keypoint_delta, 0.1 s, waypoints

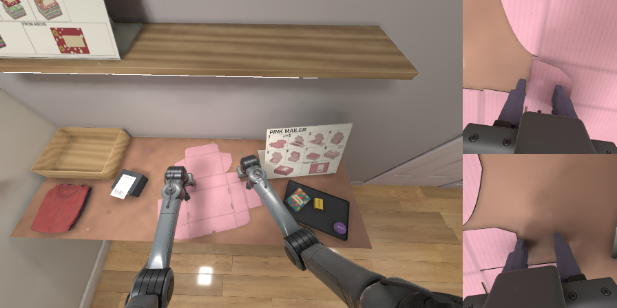R 76 864 349, -2 99 13, 98 0 21, 39. L -231 832 284, -3 99 13, 98 0 21, 40. Base. Camera 878, 0 87 49, 100 0 0

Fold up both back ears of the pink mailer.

R498501501496500496504500499 L507515502505500501497501498 B500500500
